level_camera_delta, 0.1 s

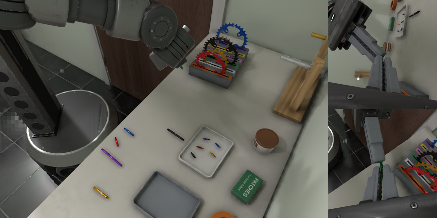R 10 454 576, 1 69 73, 82 -42 38, 5. L -6 460 606, 49 17 -86, -6 98 16, 3. Camera 594, -2 78 63, 100 3 0

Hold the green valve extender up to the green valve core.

R500500500500500500495 L500502501530511447497
